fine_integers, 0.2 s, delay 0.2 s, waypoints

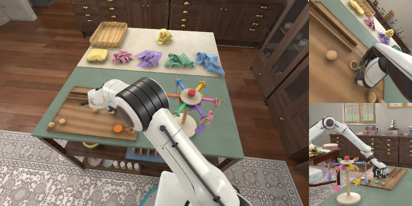R 511 561 793, 1 -8 -100, 98 21 0, 10, tips 24 45 155, 25 89 157, 9 62 105, -14 57 94, -31 55 84. Base. Camera 14 178 1587, 60 15 -79, 25 -97 0
51139,56108,79273,19341,23918,-869,965,2431,4466,15466,2488,8920,15690,893,6202,10526,-1412,5698,9362,-3058,5540,8435,0,0,0

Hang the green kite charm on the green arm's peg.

51117,56080,78525,19355,23908,-784,946,2437,4449,15476,2484,8874,15681,886,6221,10557,-1409,5763,9312,-3013,5545,8346,12,-25,-2
